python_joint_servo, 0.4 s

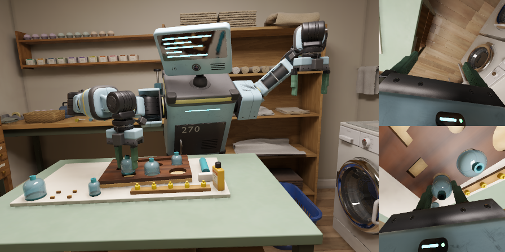R joints 139 59 -99 102 -81 93 -108, 514 -337 74, 0 0 -100, 50 87 1, 45. L joints 3 137 48 87 129 -98 30, 493 331 281, 0 0 -100, 0 100 0, 110. Torso joints 328. Base. Camera 1310 -259 344, -97 16 -19, 17 98 -4
right.servo_j([2.425, 1.033, -1.736, 1.780, -1.410, 1.617, -1.881])
right.gripper.move(0.045)
left.servo_j([0.054, 2.388, 0.831, 1.515, 2.260, -1.718, 0.530])
left.gripper.move(0.110)
torso.move(0.328)
base.move(0.000, 0.000, 0.000)

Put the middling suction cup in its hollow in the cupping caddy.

right.servo_j([2.414, 1.038, -1.738, 1.790, -1.418, 1.606, -1.876])
right.gripper.move(0.039)
